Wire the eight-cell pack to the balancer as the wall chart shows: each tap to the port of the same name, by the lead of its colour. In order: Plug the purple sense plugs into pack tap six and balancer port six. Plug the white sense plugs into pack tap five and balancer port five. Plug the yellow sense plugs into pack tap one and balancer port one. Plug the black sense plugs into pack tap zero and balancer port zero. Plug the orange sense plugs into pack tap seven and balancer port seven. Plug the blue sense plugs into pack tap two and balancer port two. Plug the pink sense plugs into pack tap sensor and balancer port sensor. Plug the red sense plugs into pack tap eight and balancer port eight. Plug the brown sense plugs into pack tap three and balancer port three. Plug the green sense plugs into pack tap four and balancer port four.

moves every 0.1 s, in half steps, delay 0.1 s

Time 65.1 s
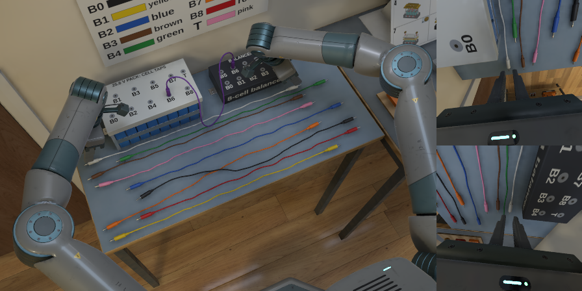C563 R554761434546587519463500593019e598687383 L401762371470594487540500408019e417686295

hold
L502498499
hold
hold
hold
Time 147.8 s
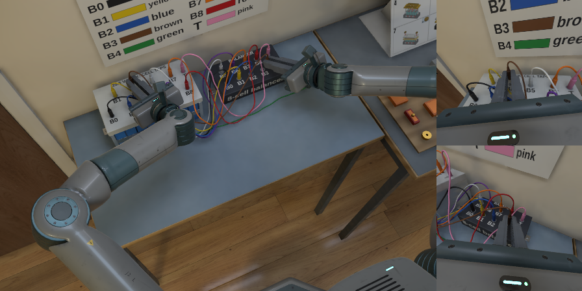C563 R531752443441551563573500569009e652703378 L434736416443534575580500561009e422688302

R484510496
R475504496
R469500495
R469498495
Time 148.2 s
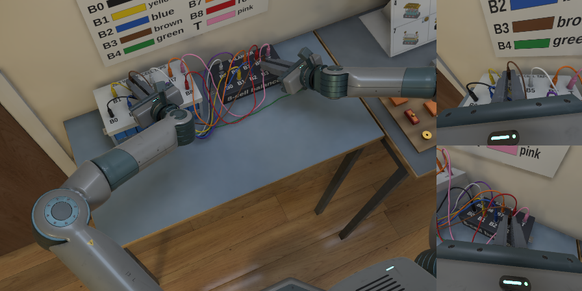C563 R528753443441551563573500569009e649704379 L434736416443534575580500561009e422688302

R479498496
R492498498
R511496498
R525496499e517494493
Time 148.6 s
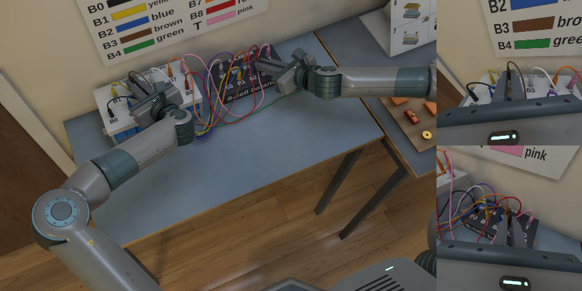C563 R526753442441551563573500569009e647705380 L434736416443534575580500561009e422688302

R525496499
hold
R503498498
hold
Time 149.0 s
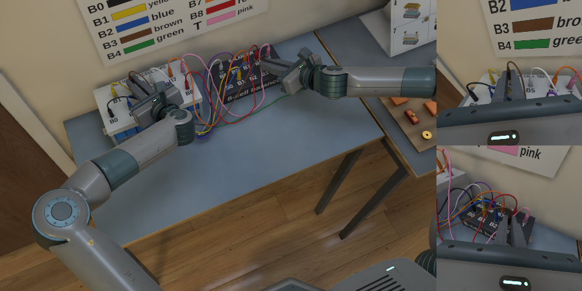C563 R529753443441551563573500569009e650704379 L434736416443534575580500561009e422688302

hold
hold
R501498497 L498506497
R501500497 L498514497
R501508497 L498522497e505510509
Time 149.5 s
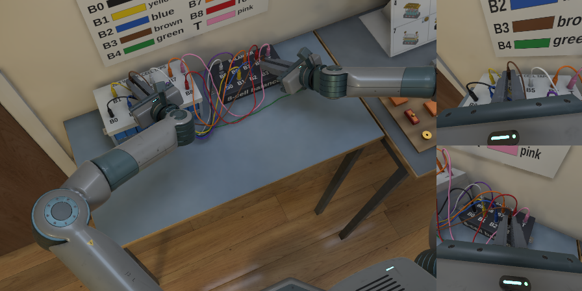C563 R529753443441551563573500569009e650704379 L434737416443534575580500561009e421689302

R499518498 L499526498499500498500e506512510
R499526498499500498500 L502528499
R499532498496500498500 L499534498496500498500
R499536498495500496500 L499538498495500496500
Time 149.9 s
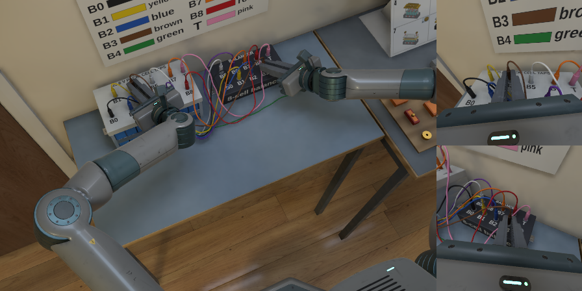C563 R529756443441550563573500569009e649706379 L434740416443534575580500561009e422691303

R497540499 L497540499
R497536499495500496500 L497540499493500495500
hold
hold
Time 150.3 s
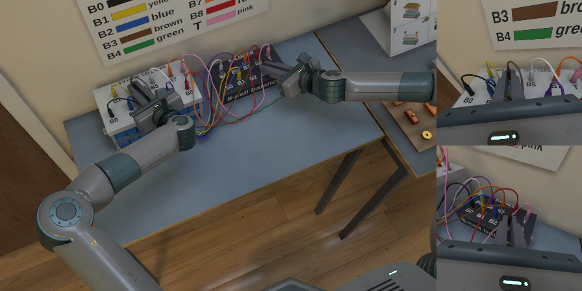C563 R529757443441550563573500569009e649708380 L434742416443534575579499561009e422692304

R499512498495500496500 L497514499495500499500
R499496498497500499500e502488499 L499498498497500499500
R499494498 L499494498
hold
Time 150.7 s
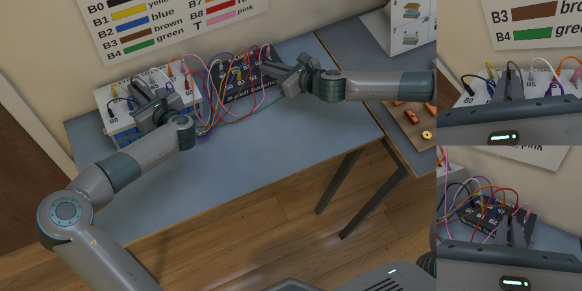C563 R529757443441550563573500569009e650707379 L434742416443535575579500561009e422692303

R498492497
hold
L499494498503500501500
hold
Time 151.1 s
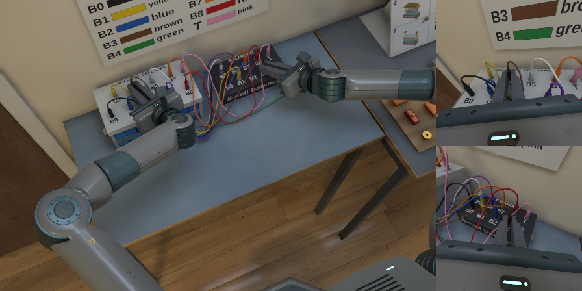C563 R529757443441551563573500568009e650706379 L434742416443535574579500561009e421691303

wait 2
R500492496503500501510 L499494498501500502510
hold
R501496497
hold
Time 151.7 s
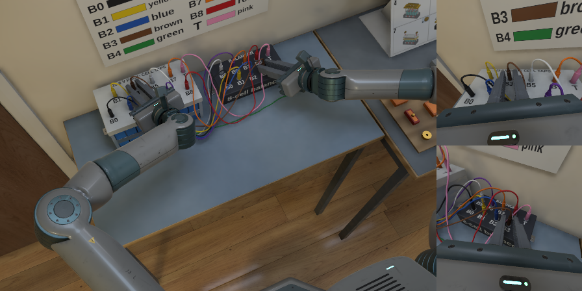C563 R528756442441550563573500568019e650706379 L434741416443535574579500561019e422691303

R502500496 L501498495
R507494489500498500500 L506494487500502500500
R518484478499498498500 L515488473498502501500
R529474467500496496500 L525482460496504500500e494480485
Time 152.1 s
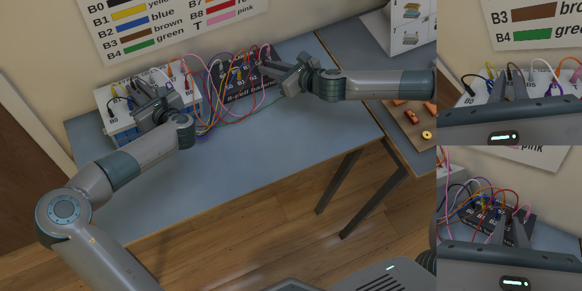C563 R529756442441550563573500569019e651706379 L435741416443535575580500560019e421690302

R539468459498494489500 L534476446489508502500e491468477
R547464454497490483500e534444476 L536472435484514505500e487456466
R552464454494486473500 L530472425474522508500e478448450
R554470457492480466500 L521476421464530509500e471442434
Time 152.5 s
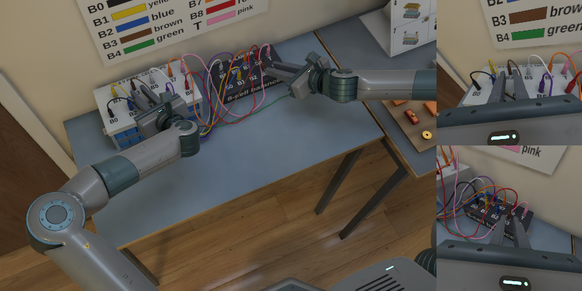C563 R536751436442555560570496572019e658698374 L440737407447539576583506555019e419683297

R553476465488476456500 L510480418454536513500e467436419
R554480469487472450500 L504484415448542514500e472432412
R553482472488470447500 L501484414443544514500e477434412
R555482471487468445500 L500484412442546515500
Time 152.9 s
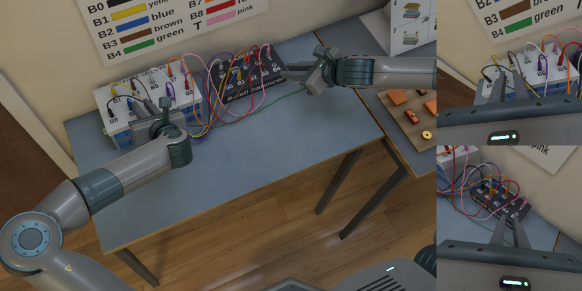C563 R546747430450572549556484581019e659683370 L443734393460555573592524532019e414672282

R557482472487466445500 L499484410442546515500
R558480473486466443500 L499482410442548515500
R558484476486468443500 L495488415441548513500
R555488482486468443500 L489496425439546514500
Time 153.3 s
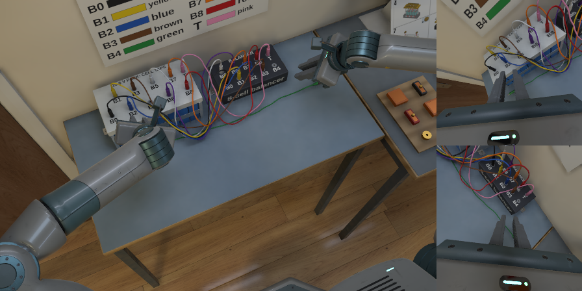C563 R555744427466586537535476590019e656677369 L443732380471573562593537501019e412665271

R552496493486468443500 L483510443440546516500
R548506507487468445500 L476526463440548516500
R544516521489468444500 L468542484442548515500
R540522530489468444500 L461554500442548515500
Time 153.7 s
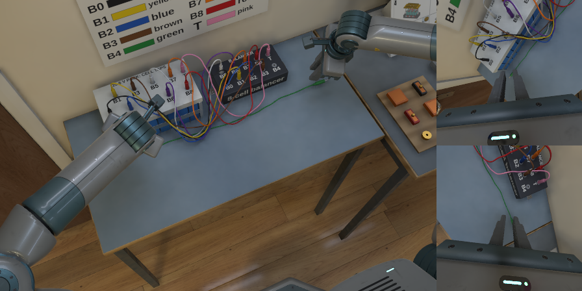C563 R565744426493597524506476597019e643670372 L439734369479590537583537457019e413663271

R538526534489468444500 L455560510442546515500
R537528536489468444500 L454562513442546515500
R534532536490470446500 L457566513444546516500
R532538532490472450500e410530529 L460570511449544516500e547540598
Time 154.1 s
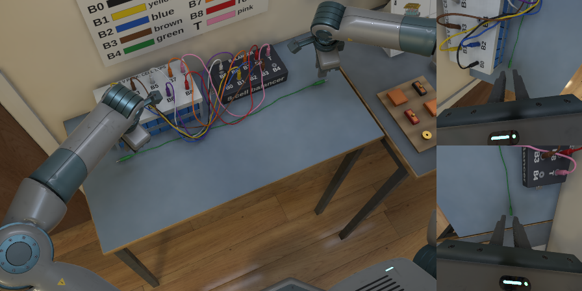C563 R571749432521596519480485597019e627670376 L431744371478597510564522426019e419668287

R525544527492476458500e426544529 L465572511457538513500e544544588
R522550522493480465500 L473570509465530511500e538544575
R515548514495486475500 L481560507474522508500
R509538508497490483500 L488546503482514506500
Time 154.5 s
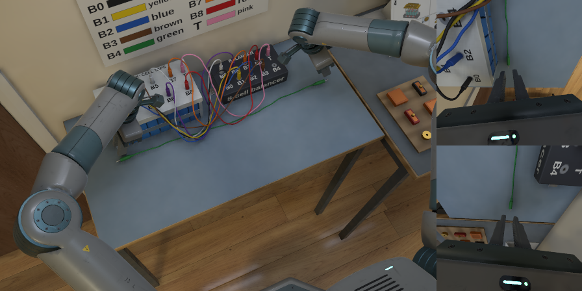C563 R575757437541589519464497593019e617677380 L426757373471595490545504411019e425674299

R506524503498494489500 L493530500491508505500
L499514498497504502500
hold
hold
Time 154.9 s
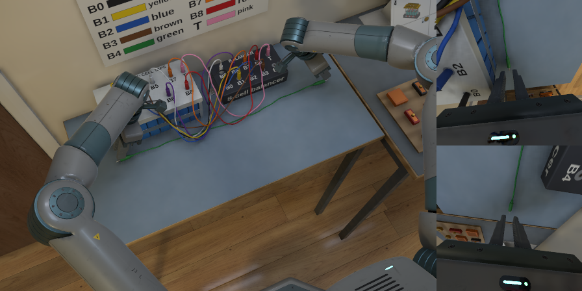C563 R576761438546587519461500592019e614679381 L424762373469594486541500409019e426677302

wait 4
L502498499
hold
hold
R493518495500504500500 L506520499
R487538494500506500500 L510540501500498500500
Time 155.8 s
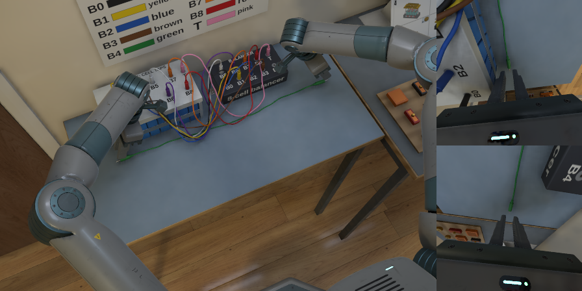C563 R576762438546587519461500592019e614679381 L425763374469594486541500409019e426677302

R487554494500506500500 L510552501
R491552496 L505552501
R495538496 L504536500
R500520496 L502520496
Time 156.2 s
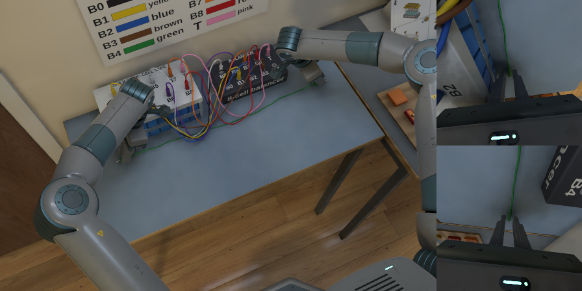C563 R574771438547586518464500593019e611684383 L426772374469594486541500409019e426682305

L502506496
hold
hold
R499500498500500500481 L499498498500500500481
